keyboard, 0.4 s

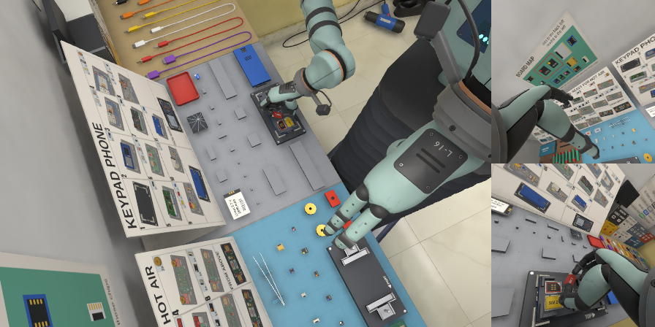R 70 761 405, -3 98 -17, -98 1 21, 11, tips 15 22 91, 15 55 91, 5 36 61. L 119 336 83, 0 100 0, 71 0 70, 81, tips 13 10 103, 18 -89 104, 3 -90 105. Base. Camera 799, -1 94 34, 100 1 0

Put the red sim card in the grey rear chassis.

R> a27 w21 q2 x1
